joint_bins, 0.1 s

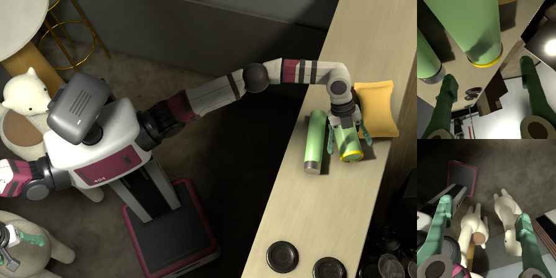R joints 16 140 109 -37 90 -163, 270 -288 236, 0 0 -100, 0 -100 0, 100. L joints -13 98 35 -43 74 -82, 345 675 94, 57 -5 -82, 29 95 14, 100. Torso joints 872. Camera 821 211 1493, -44 6 -90, 40 91 -13

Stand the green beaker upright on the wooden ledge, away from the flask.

128 127 128 128 128 128 255 127 123 128 127 124 124 255 128
